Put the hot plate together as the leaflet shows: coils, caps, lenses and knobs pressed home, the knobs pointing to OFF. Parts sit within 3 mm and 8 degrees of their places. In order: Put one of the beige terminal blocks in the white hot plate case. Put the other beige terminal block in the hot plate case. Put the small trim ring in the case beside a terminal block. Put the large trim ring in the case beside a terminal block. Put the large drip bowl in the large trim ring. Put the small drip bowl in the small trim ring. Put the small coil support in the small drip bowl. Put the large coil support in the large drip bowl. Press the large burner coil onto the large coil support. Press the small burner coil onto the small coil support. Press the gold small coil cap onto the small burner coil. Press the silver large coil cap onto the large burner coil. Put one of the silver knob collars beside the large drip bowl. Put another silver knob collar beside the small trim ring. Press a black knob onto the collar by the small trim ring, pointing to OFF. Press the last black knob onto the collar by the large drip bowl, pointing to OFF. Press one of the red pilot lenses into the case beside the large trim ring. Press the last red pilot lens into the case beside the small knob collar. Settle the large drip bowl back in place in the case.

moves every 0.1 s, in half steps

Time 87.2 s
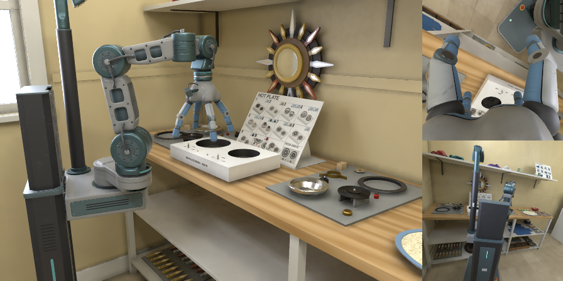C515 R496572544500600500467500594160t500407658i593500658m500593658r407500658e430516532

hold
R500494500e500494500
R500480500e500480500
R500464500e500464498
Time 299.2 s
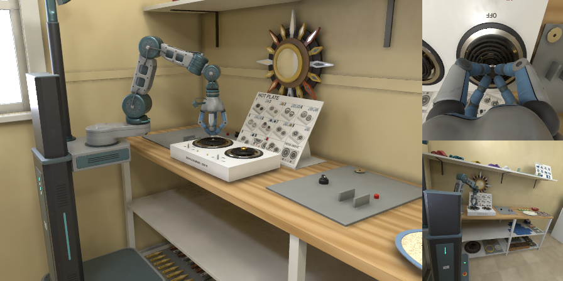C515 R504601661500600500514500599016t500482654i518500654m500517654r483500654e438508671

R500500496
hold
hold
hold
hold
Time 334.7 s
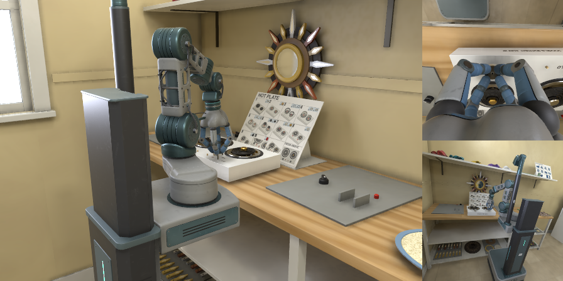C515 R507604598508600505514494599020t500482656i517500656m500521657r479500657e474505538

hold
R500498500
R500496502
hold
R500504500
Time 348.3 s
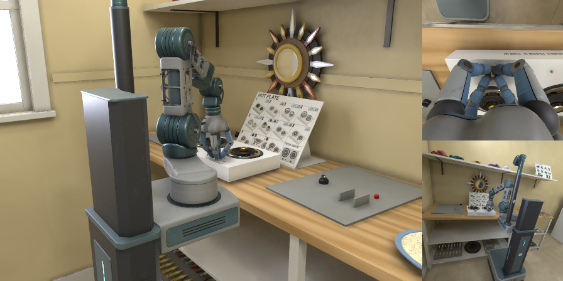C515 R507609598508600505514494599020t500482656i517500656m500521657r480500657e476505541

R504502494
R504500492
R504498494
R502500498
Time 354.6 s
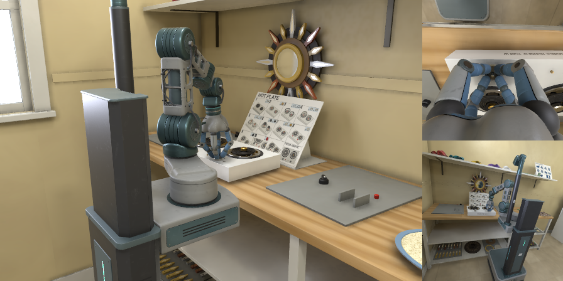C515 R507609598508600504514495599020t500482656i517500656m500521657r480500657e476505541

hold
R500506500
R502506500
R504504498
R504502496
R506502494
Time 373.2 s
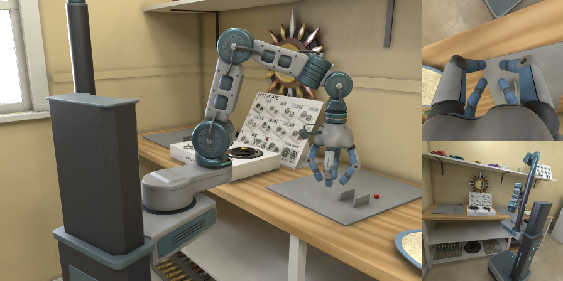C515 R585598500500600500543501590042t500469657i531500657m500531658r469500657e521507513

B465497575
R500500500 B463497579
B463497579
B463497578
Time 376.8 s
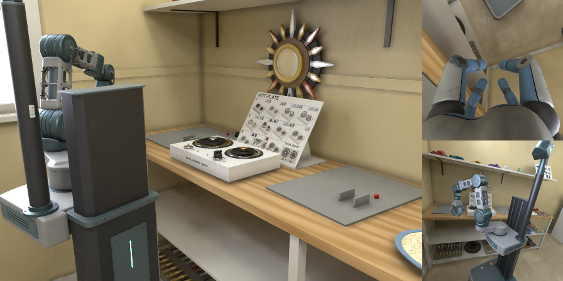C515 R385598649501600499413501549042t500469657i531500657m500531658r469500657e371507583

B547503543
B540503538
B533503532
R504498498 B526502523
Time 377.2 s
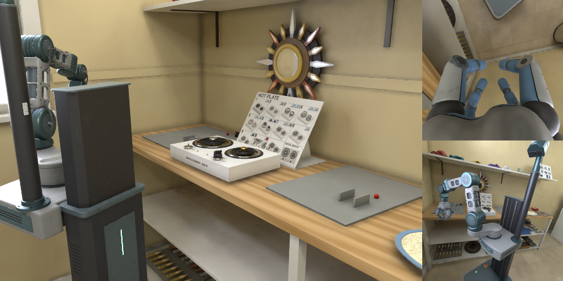C515 R359598656501600500408501539042t500469657i531500657m500531658r469500657e349507589

B518502513
B510502505
hold
hold
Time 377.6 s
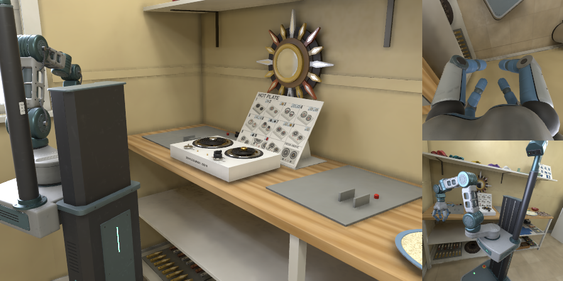C515 R352598658501600500407501537042t500469657i531500657m500531658r469500657e343507591

hold
R500500500
hold
hold
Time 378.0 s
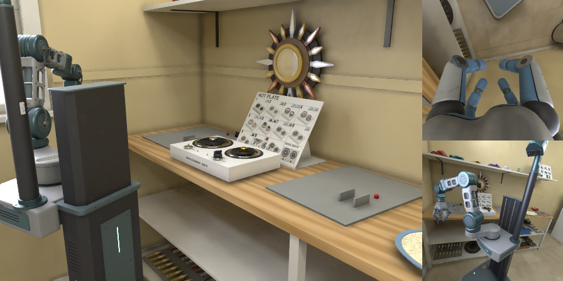C515 R352598658500600500407500537042t500469657i531500657m500531658r469500657e343507591

hold
hold
hold
B500500500
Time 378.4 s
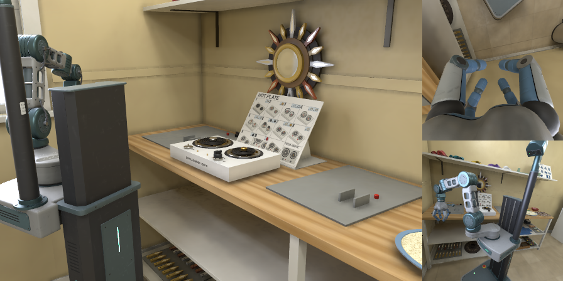C515 R352598657500600500407500537042t500469657i531500657m500531658r469500657e343507591

B501500497
B503500493
B506500486
B508500478
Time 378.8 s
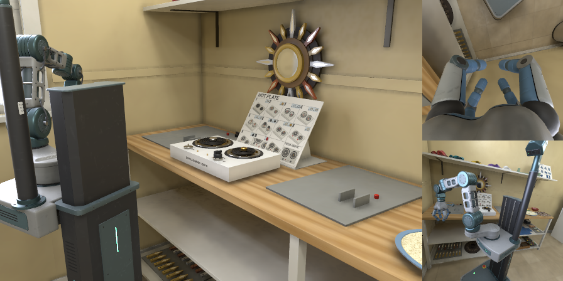C515 R353598659500600500408500538042t500469657i531500657m500531658r469500657e343507592

B510500471
R502500500 B512500466
B514499461
B516499455
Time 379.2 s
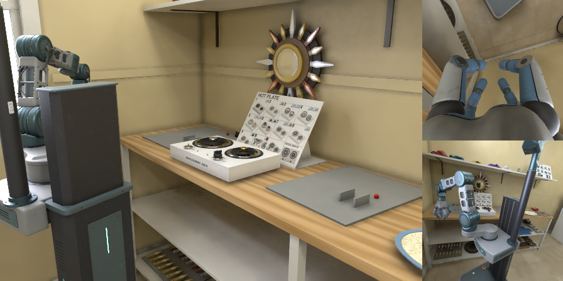C515 R360598664500600500412501547042t500469657i531500657m500531658r469500657e344507598

B518499450
B520499445
R502500502 B522498438
B524498433
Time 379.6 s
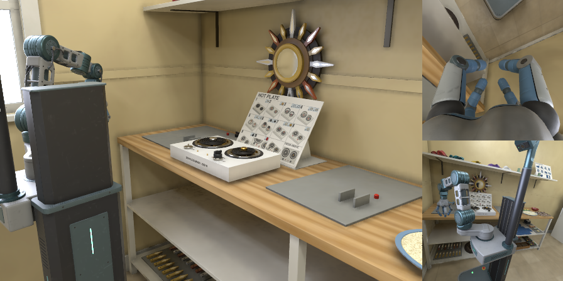C515 R373598671500600500420501560042t500469657i531500657m500531658r469500657e346507608

B525498430
B526497427
B528497423
B530497422
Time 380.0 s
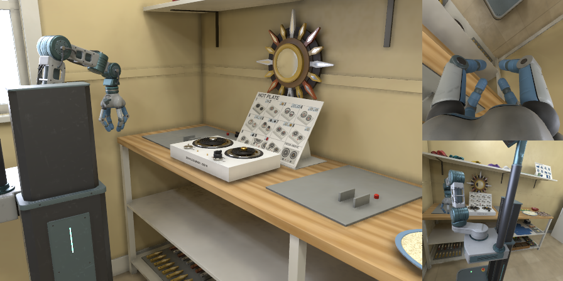C515 R392598677500600500434500575042t500469657i531500657m500531658r469500657e352507620

B531496420
B531496417
B532496418
B533496419
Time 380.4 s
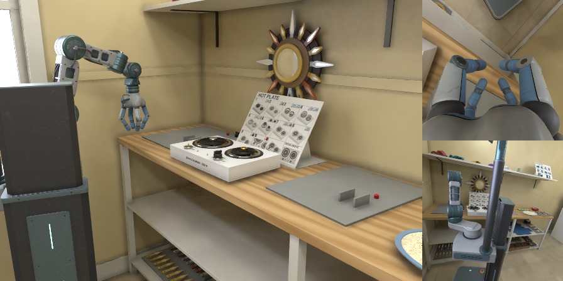C515 R415598679500600500455500589042t500469657i531500657m500531658r469500657e363507633

B534496417
B534496417
B534496417
B534496418
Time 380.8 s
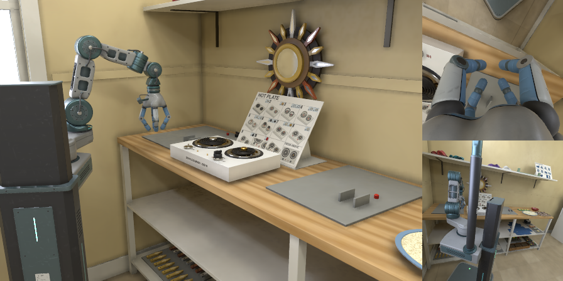C515 R440598674500600499480500598042t500469657i531500657m500531658r469500657e377507644

B533496418
B533496419
R500500498 B533496420
B533496422
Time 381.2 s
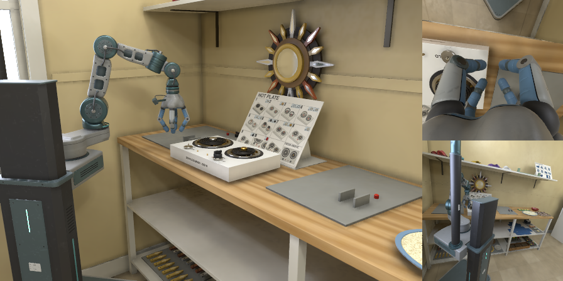C515 R462598664500600499506501600042t500469657i531500657m500531658r469500657e394507651

B532496424
B531496426
B530496428
B529496431
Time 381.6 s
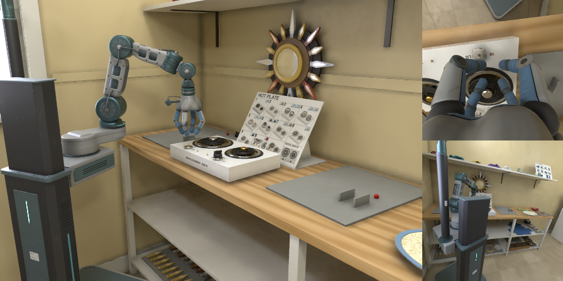C515 R479598650500600500530501595042t500469657i531500657m500531658r469500657e410507654

B528497435
B526497439
B525497443
B523497447
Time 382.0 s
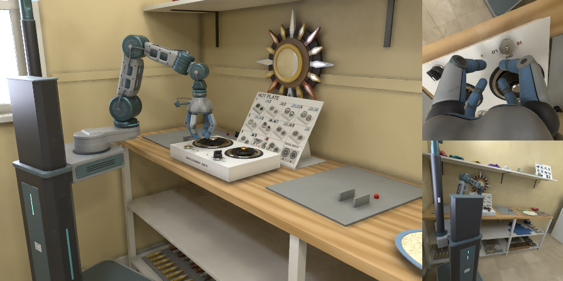C515 R490598636500600500547500588042t500469657i531500657m500531658r469500657e425507652

R500500502 B522498452
B520498456
B518498460
B516498464
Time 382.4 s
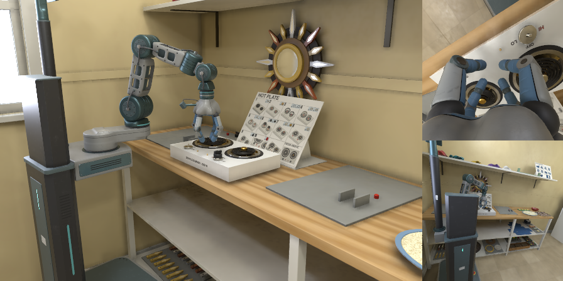C515 R498598622500600500562500579042t500469657i531500657m500531658r469500657e436507650

B514498469
B512498473
B510499477
B508499481
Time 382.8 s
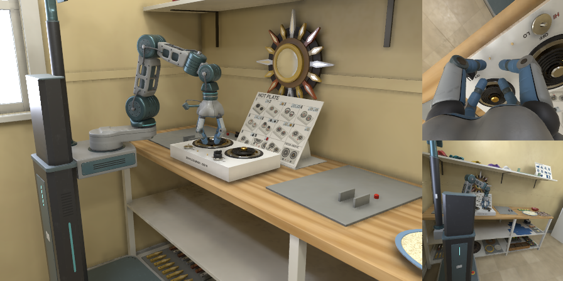C515 R501598615500600500568500574042t500469657i531500657m500531658r469500657e442507647

B506499484
R500500502 B504499488
B502499493
hold
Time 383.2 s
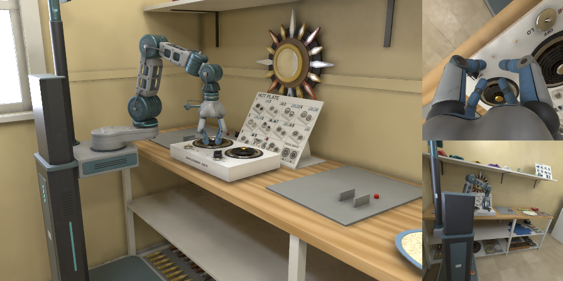C515 R502598613500600500570500571042t500469657i531500657m500531658r469500657e444507647

hold
hold
hold
hold
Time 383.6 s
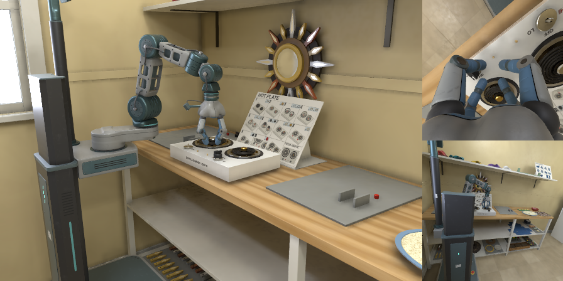C515 R502598612500600500570500571042t500469657i531500657m500531658r469500657e444507647

hold
hold
R498500504500502500500 B500500500
R490500518500510500500
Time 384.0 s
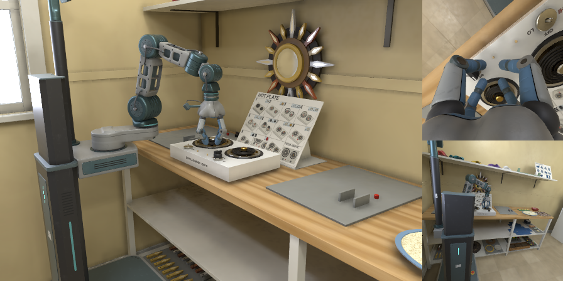C515 R502598612500600500571500571042t500469657i531500657m500531658r469500657e444507647

R481502540502520500500
R465504576502526500500
R455504605502526500500
R452504623502526500500
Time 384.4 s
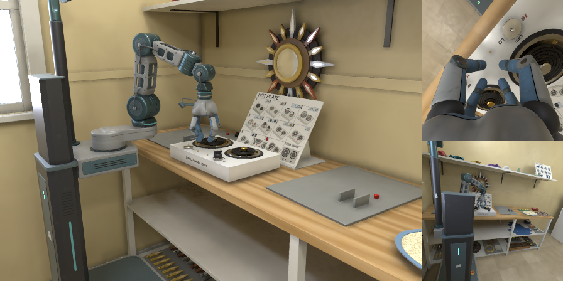C515 R494599630500600501583499556042t500469657i531500657m500531658r469500657e436505656

R458504625502526502500
R466506624502526502500
R474506626502526500500
R482506628504526500500
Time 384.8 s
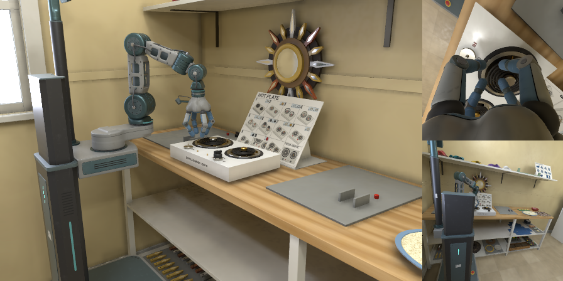C515 R488600657501600502592499540042t500469657i531500657m500531658r469500657e424505667

R492506630504526500500
R504508630504526500500
R512508630502526500500
R524508628502526500500
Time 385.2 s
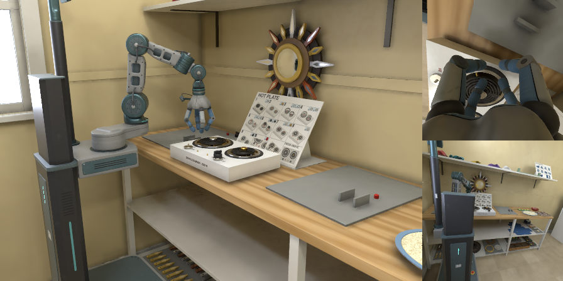C515 R489601684501600503598499522042t500469657i531500657m500531658r469500657e423505674

R536506624504526498500
R548508619504526498500
R556508617504526498500
R568510613504526498500
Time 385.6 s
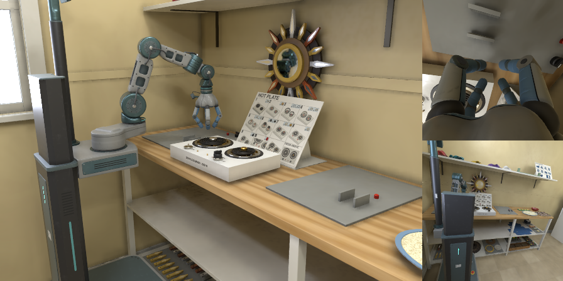C515 R499603709502600504600498503042t500469657i531500657m500531658r469500657e433509683

R575510607504526498500
R585510599504526498500
R591512595502526498500
R597514589502526496500
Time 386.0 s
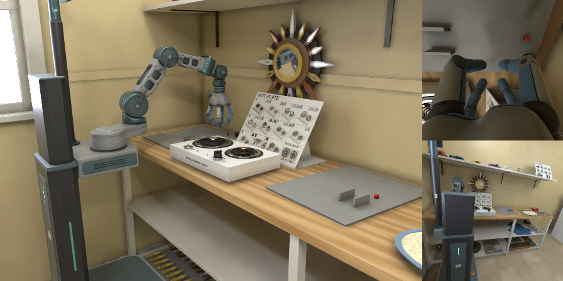C515 R516605731503600504599498484042t500469657i531500657m500531658r469500657e450519694

R599516583504526496500
R595516569504526496500
R585518555504526496500
R561520537502520496500
